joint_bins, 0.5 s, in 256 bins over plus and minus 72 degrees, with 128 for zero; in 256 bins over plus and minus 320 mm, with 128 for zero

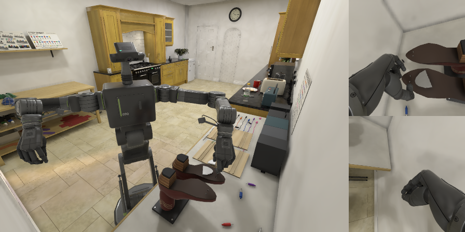R joints 99 108 -81 137 -97 71 -150, 296 -397 327, 0 0 -100, 100 1 0, 0, tips 15 41 124, 21 51 126, 4 50 125, -12 51 122, -27 53 110. L joints 87 55 -79 86 89 -66 9, 545 274 285, -14 -7 -99, -91 40 10, 24, tips 16 -20 110, 16 -73 110, 6 -44 71, -10 -40 63, -21 -39 57. Torso joints 394. Base. Camera 971 -72 778, -84 31 -44, 35 94 0

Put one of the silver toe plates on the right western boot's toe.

128 128 128 128 128 128 128 1 128 128 128 128 128 128 128 128 128 128 128 128 128 128 128 134 124 121 150 86 105 213 84 128 130 127 128 125 128 128 128 129 128 128 129 128 128 129 128 128 128 128
